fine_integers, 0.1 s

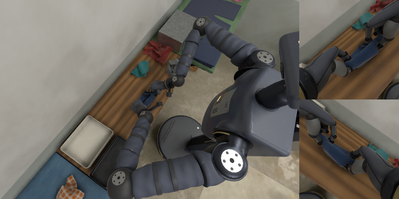R 435 -18 40, -1 22 -98, 99 14 2, 0, tips 16 43 123, 23 58 125, 6 55 124, -10 43 56, -22 42 51. L 456 100 40, -6 -21 -98, -94 35 -2, 6, tips 16 -37 123, 23 -58 125, 6 -58 124, -10 -41 60, -21 -40 54. Base. Camera 311 347 876, 14 -35 -92, -85 -52 7
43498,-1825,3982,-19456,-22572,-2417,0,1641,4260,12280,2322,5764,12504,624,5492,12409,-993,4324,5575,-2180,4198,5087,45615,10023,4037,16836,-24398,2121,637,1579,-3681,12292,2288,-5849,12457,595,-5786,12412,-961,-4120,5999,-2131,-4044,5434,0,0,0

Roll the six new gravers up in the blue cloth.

43629,-1887,4573,-19594,-22334,-2560,0,1741,5660,11680,2222,4964,12204,524,4792,12109,-1032,4282,5571,-2116,4114,5168,45526,9983,4630,16958,-24118,2304,0,1679,-4681,11991,2288,-5349,12257,560,-5349,12218,-966,-4116,5956,-2096,-4052,5402,3,3,2
